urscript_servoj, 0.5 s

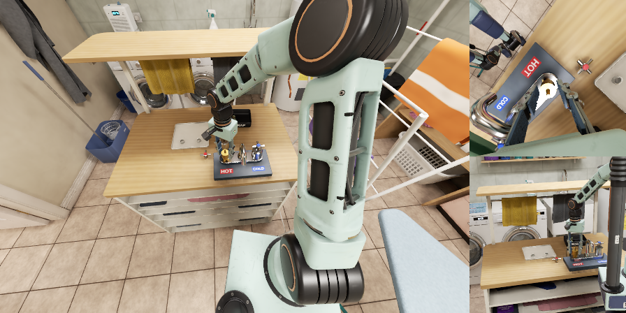R joints -10 31 28 107 -20 47 -111, 427 254 88, 0 0 -100, 34 94 0, 46. Torso joints 368. Camera -7 146 646, 60 9 -80, 15 -99 0
servoj([-0.1820, 0.5429, 0.4917, 1.8705, -0.3483, 0.8127, -1.9374])
rq_move(171)
set_torso([0.368])

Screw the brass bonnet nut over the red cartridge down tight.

servoj([-0.0112, 0.6104, 0.7223, 1.8650, -0.5218, 0.8687, -2.7555])
rq_move(244)
